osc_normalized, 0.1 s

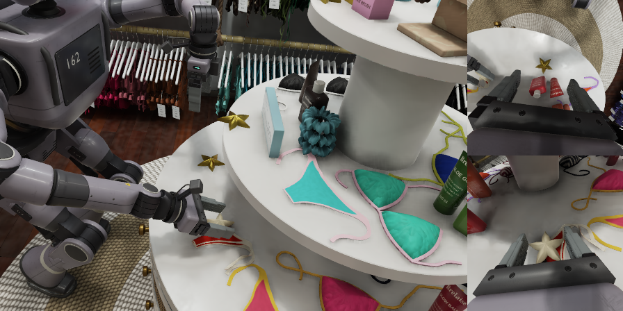R 615 -252 47, 78 41 -48, 48 -88 1, 73. L 478 -4 222, 0 0 -100, 0 100 0, 94. Camera 700 -863 743, -10 77 -63, 97 21 10

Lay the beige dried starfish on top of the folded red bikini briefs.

[0.008, -0.012, -0.013, 0.002, -0.001, -0.005, -0.50, 0.000, 0.000, 0.000, 0.000, 0.000, 0.000, -1.00]
